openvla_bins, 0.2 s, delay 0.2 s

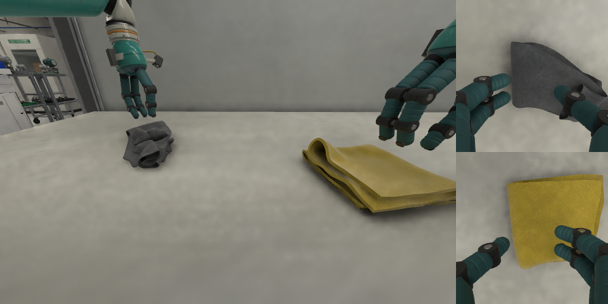R 262 -23 228, -21 90 38, -96 -13 -23, 51, tips 0 -34 146, 12 33 147, -12 33 147. L -210 -103 411, 13 94 33, 77 12 -63, 49, tips 0 34 145, 12 -33 147, -12 -33 147. Base. Head 0 25. Camera 940, 0 -91 -42

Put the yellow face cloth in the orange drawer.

127 135 131 128 128 128 102 128 128 128 128 128 128 128 128 128 128 135 132 128 128 128 100 128 128 128 128 128 128 128 128 128 128 128 128 128 128
